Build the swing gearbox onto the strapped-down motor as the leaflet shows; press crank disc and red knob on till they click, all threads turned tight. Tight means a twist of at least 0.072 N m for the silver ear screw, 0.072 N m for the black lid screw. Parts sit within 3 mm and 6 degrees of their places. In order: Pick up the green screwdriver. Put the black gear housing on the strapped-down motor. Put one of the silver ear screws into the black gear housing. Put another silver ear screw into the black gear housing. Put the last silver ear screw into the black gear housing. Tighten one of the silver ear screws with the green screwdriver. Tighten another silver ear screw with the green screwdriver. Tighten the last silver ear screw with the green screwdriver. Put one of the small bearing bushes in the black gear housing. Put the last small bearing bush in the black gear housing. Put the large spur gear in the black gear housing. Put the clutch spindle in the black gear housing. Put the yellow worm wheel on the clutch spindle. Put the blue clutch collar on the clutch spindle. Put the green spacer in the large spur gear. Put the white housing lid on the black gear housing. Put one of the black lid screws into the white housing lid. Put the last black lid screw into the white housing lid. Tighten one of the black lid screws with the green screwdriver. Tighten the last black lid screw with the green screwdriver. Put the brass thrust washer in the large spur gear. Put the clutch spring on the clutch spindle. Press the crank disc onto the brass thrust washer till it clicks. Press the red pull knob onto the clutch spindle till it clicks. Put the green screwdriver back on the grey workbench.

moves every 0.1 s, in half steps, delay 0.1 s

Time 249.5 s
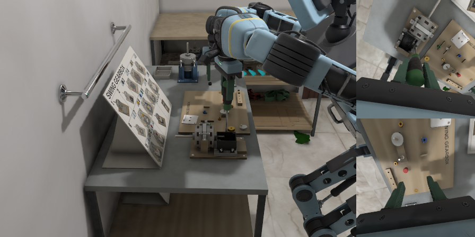C531 R536654578500600500400500509052e586606637 L537635506500600500475500597033e560576433

L500500500500384500500
L500498500500392503500
L500500500498434501500e513480508
L500498500500474500500
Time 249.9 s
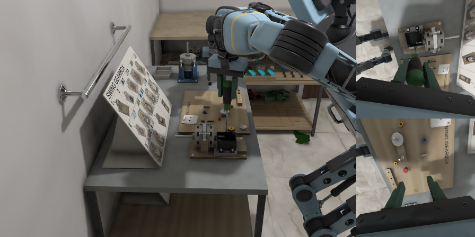C531 R536654578500600500400500509052e586606637 L537635506500600500408500540033e564570434

hold
hold
L500508500
L500514500500502500500e489516495
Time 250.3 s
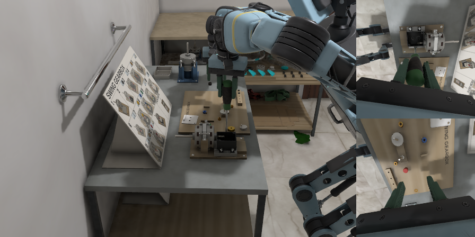C531 R536654578500600500400500509052e586606637 L537635506500600500406500535033e565569435

L500512500
hold
hold
L500502500500548500500e474548484
